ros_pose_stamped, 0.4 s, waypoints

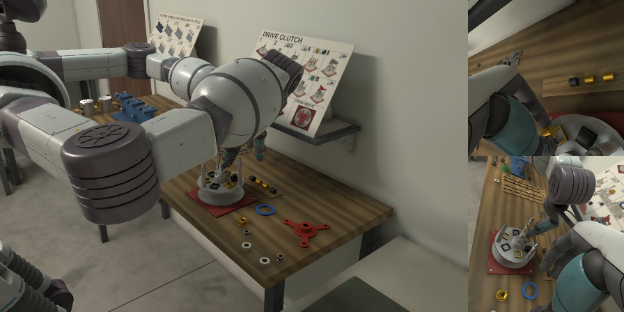R 559 -453 277, 0 0 -100, 49 87 0, 54, tips 22 21 153, 34 95 155, 9 95 154. L 648 -198 110, -33 5 -94, -79 -55 25, 4, tips 21 -41 153, 24 -75 154, 9 -56 78. Base. Camera -63 -1185 702, 54 73 -42, 80 -60 0
right_pose: {position: {x: 0.5588, y: -0.4525, z: 0.2767}, orientation: {x: 0.255, y: 0.967, z: 0.000, w: 0.001}}
right_gripper: {position: 0.0540}
right_thumb: {thumb_x: 0.0216, thumb_y: 0.0205, thumb_z: 0.1532}
right_index: {index_x: 0.0335, index_y: 0.0950, index_z: 0.1546}
right_middle: {middle_x: 0.0086, middle_y: 0.0947, middle_z: 0.1544}
left_pose: {position: {x: 0.6475, y: -0.1978, z: 0.1105}, orientation: {x: 0.866, y: -0.469, z: -0.162, w: 0.058}}
left_gripper: {position: 0.0042}
left_thumb: {thumb_x: 0.0208, thumb_y: -0.0407, thumb_z: 0.1528}
left_index: {index_x: 0.0239, index_y: -0.0751, index_z: 0.1543}
left_middle: {middle_x: 0.0090, middle_y: -0.0556, middle_z: 0.0781}
base: {forward: 0.0000, left: 0.0000, turn_left: 0.000}

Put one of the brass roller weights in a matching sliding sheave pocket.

right_pose: {position: {x: 0.5590, y: -0.4526, z: 0.2768}, orientation: {x: 0.255, y: 0.967, z: 0.000, w: 0.001}}
right_gripper: {position: 0.0545}
right_thumb: {thumb_x: 0.0216, thumb_y: 0.0206, thumb_z: 0.1532}
right_index: {index_x: 0.0333, index_y: 0.0952, index_z: 0.1546}
right_middle: {middle_x: 0.0085, middle_y: 0.0946, middle_z: 0.1543}
left_pose: {position: {x: 0.6458, y: -0.1987, z: 0.0995}, orientation: {x: 0.868, y: -0.464, z: -0.165, w: 0.054}}
left_gripper: {position: 0.0000}
left_thumb: {thumb_x: 0.0215, thumb_y: -0.0486, thumb_z: 0.1508}
left_index: {index_x: 0.0250, index_y: -0.0673, index_z: 0.1520}
left_middle: {middle_x: 0.0090, middle_y: -0.0556, middle_z: 0.0780}
